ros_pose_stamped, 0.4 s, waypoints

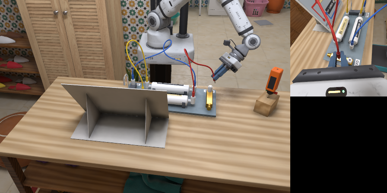R 477 299 953, 29 -67 -68, -95 -30 -11, 11. Base. Camera 1548 103 1597, -80 -11 -58, -11 99 -3
pose: {position: {x: 0.4767, y: 0.2990, z: 0.9533}, orientation: {x: 0.727, y: -0.559, z: 0.348, w: 0.195}}
gripper: {position: 0.0113}
base: {forward: 0.0000, left: 0.0000, turn_left: 0.000}

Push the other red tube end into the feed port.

pose: {position: {x: 0.4440, y: 0.2970, z: 0.9400}, orientation: {x: 0.719, y: -0.482, z: 0.425, w: 0.264}}
gripper: {position: 0.0000}
base: {forward: -0.0003, left: 0.0000, turn_left: 0.000}
